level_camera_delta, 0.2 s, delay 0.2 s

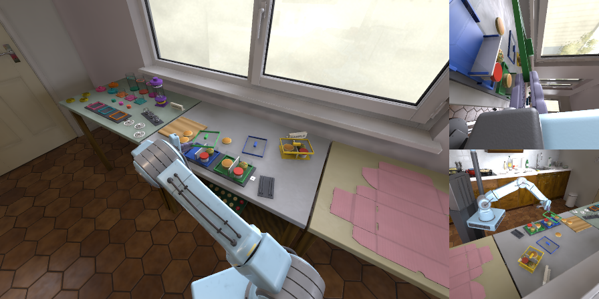R -157 550 635, 82 9 56, 0 -99 16, 9. Base. Head -18 42. Camera 1462, 0 67 74, 100 0 0

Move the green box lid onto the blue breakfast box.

R465528500516523498491 B500500500
